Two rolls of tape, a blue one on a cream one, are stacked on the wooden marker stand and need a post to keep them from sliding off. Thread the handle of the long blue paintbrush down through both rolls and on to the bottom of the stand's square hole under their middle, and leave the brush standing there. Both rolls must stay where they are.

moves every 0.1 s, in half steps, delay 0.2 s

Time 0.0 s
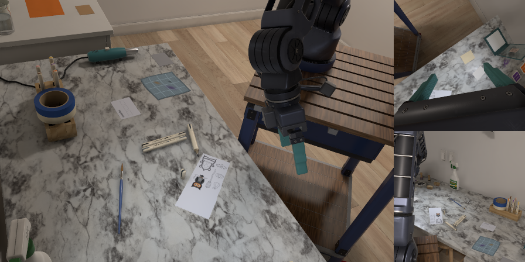C544 R565636376535588469500467405110e587518491

hold
R493500503499498504500
R480504506497494512500
R461508510495490523500
R442512514495486534500
R426516521494482544500
R415520524495480550500
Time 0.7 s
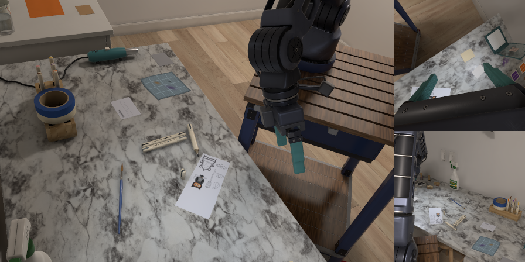C544 R562637376530590469505466406110e588518492

R408524527497478553500
R402526528498478555460
R397528533502476556460
R392532536504472554460
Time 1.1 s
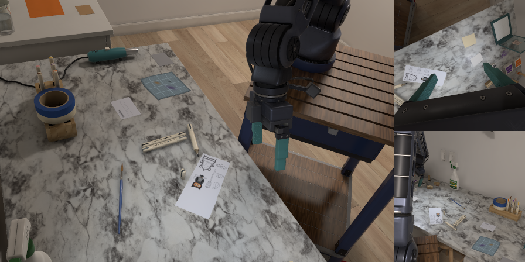C544 R551639379512594469522467408110e590516493

R383538540506468548460
R376546542507464543460
R369554547509460535470
R366560548512458527500
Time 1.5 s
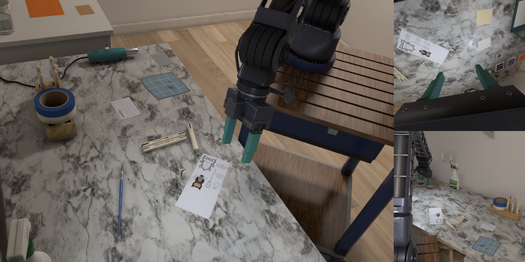C544 R534644384489595470543477413070e591517491

R366564550512456521500
R368568549513454517500
R371572547509452514500
R376578544508450510500
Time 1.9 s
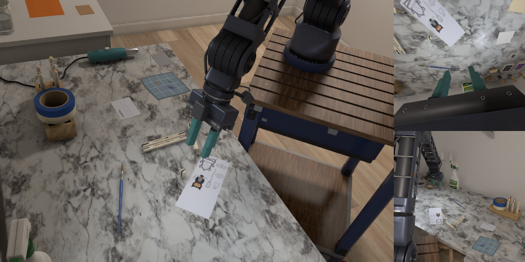C544 R513653392480594471565490424040e581521490

R380584541505448505500
R385588538504446501500
R393592532500444498500
R402594526497442497500
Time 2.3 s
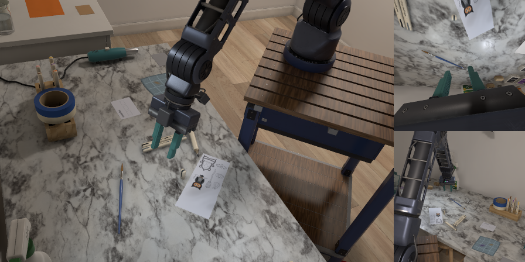C544 R493665399482594471583499444040e562530494

R416598518495442497500e355616564
R428598511493442496500e366622559
R445594500492444500500
R461588493493448503500
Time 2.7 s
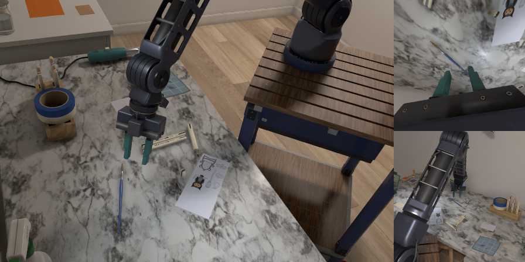C544 R477680403493594467596497472040e537546503

R478574489495456505500
R488558487496466507500
R496538489497478505500
hold
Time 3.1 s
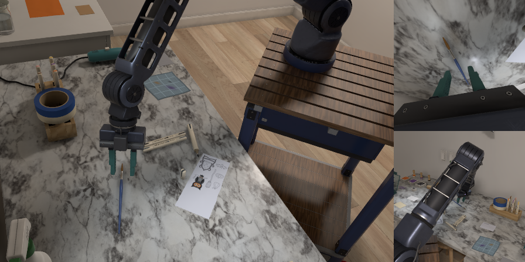C544 R469696403503593463600498503040e519566509

hold
hold
hold
R499510494
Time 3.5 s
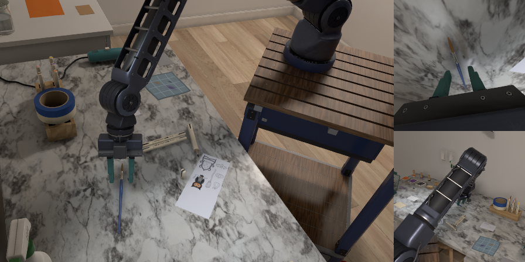C544 R469699401504592462599500511040e518569509

R498522489500498500500
R499528485
R499528487
hold
hold
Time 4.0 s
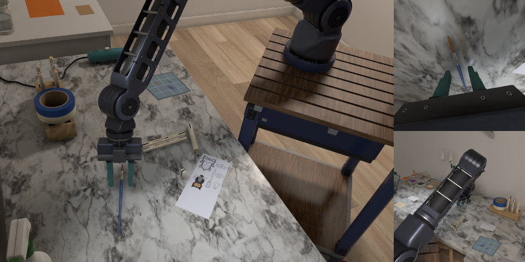C544 R469703400505592462599500512040e517572508

R500504498
R500504498500500500460
hold
hold
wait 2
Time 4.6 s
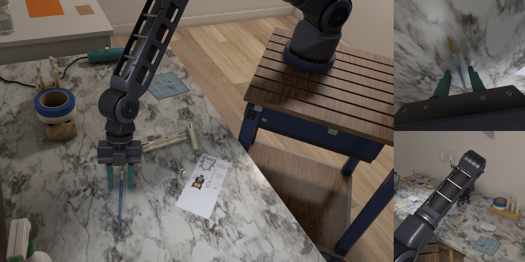C544 R469703399504592462599500511040e517573507

hold
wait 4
R502482500502500500500
R500458502503498503500
R494422509512494509500
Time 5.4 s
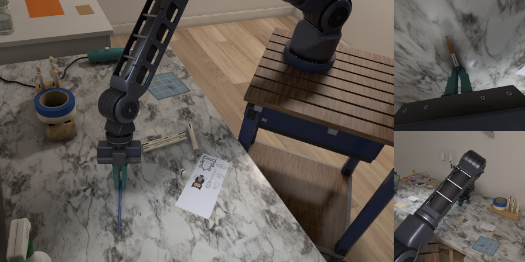C544 R469703399504592462599500511008e517573507

R488396518524488513500
R479378530536482520500
R469368540544480524500
R458366552549476529500
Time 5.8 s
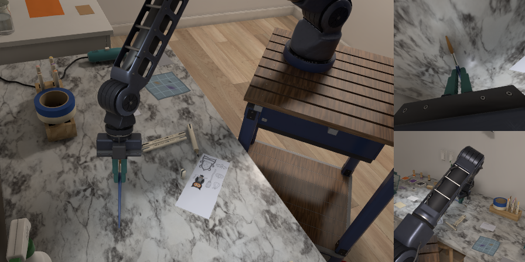C544 R468695400502594467599503514008e521566506

R450372561551476530500
R442378569552476532500
R436388576552476532500
R431396583554476532500
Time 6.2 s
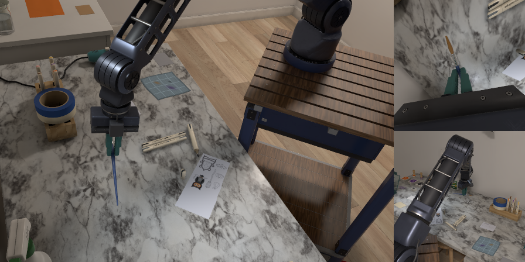C544 R461672408489599493595512530008e536551499

R426406586553476530500
R423416590553476530500
R419424591553476530500
R418434593554474532500
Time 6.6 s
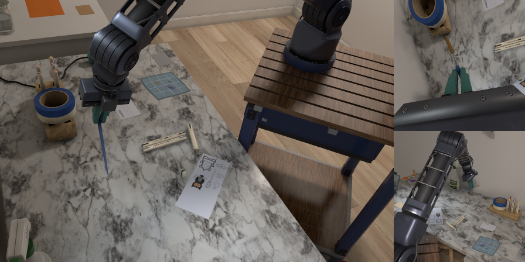C544 R452658419474596514588517544008e542546496

R416440594554474532500
R418450593552474532500
R419458591552476532500
R422470585552476532500
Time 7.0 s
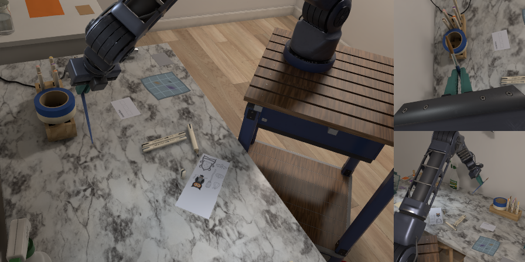C544 R440647433456583535578516560008e546544492

R425478580553476530500
R433488571549476529500
R442492559543478526500
R457498546535482520500
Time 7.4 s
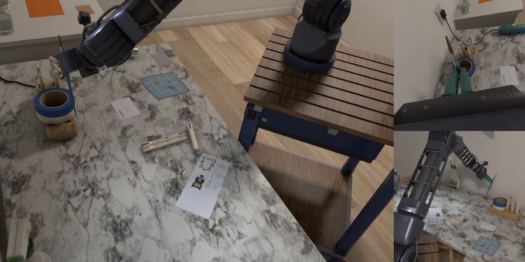C544 R426641448436559549566508575008e549545488

R471500530526488514500
R484502519
R492502508507496504500
hold
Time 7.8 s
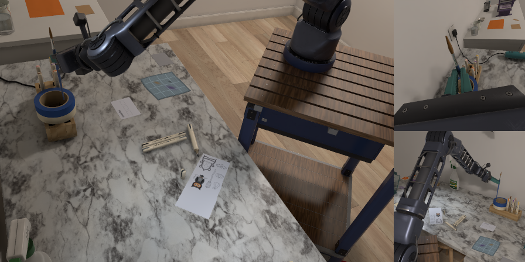C544 R419640455426543552558501581008e549547485

hold
R500498500
hold
hold
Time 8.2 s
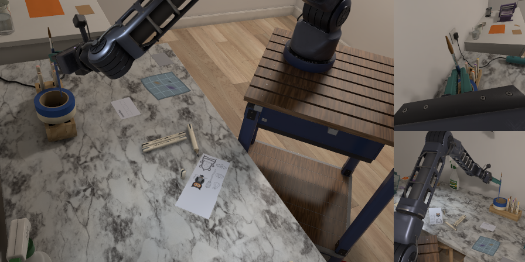C544 R418640456425540552557500582008e549548484

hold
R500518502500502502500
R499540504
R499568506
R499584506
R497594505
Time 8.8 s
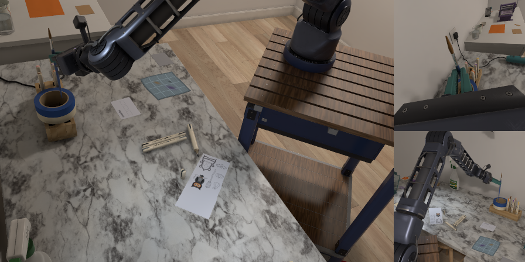C544 R418642456425540552557500582008e549549483

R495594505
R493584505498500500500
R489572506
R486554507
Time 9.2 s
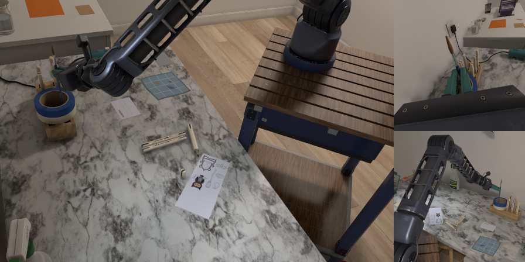C544 R418656457425540553558500582008e545556480

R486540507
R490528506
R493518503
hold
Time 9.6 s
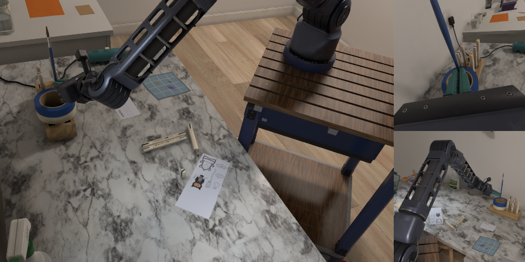C544 R416666458425540553558501582004e542562478

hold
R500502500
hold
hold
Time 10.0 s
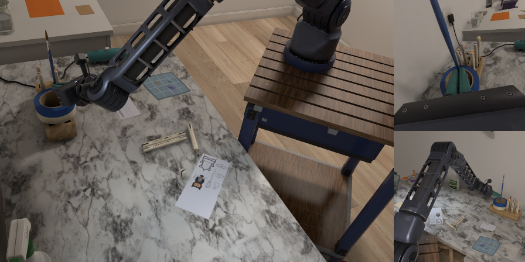C544 R415668459425540552558501582004e541564478

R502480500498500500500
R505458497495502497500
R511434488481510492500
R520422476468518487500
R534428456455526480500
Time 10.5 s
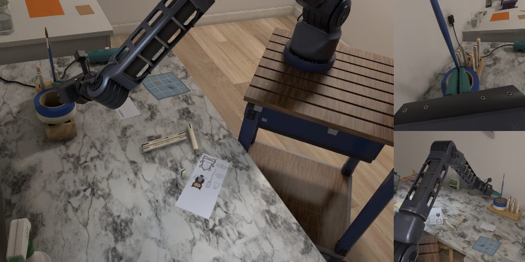C544 R415665459425542552558501582004e542562478

R546440438448530476500
R558468421442532475500
R562492411440532475500
R566516406440532475500
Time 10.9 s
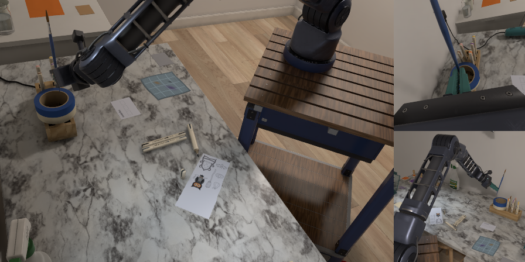C544 R420654452437560550569513571004e542554486

R566532404440532473500
R566546406440532473500
R563556409440534473500
R560564413440534475500
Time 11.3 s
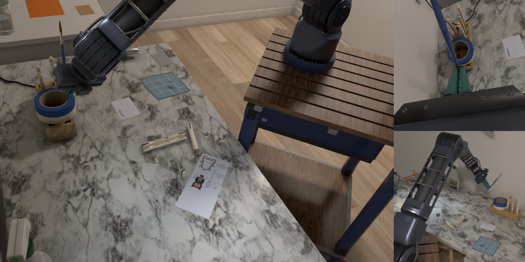C544 R432657435457584534584523549004e539552492

R556570414440534475500
R553578417440532475500
R550584421440532475500
R546588428440532475500
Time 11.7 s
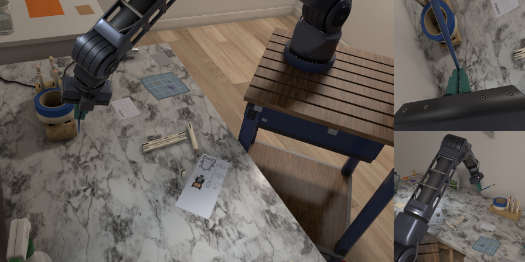C544 R440666423472595514593523529004e536554495

R544590432438534474500
R538596441438534474500
R532596446440532475500
R526600457450528477500
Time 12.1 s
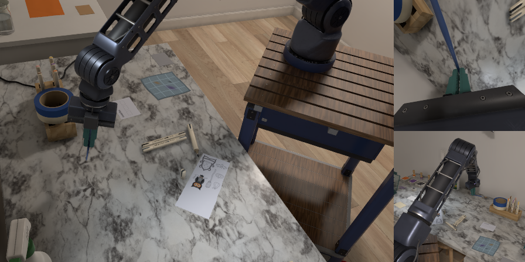C544 R448679412486598486599515505004e529559501

R519596467459522483500
R513586478474514488500
R508570490
R503550495
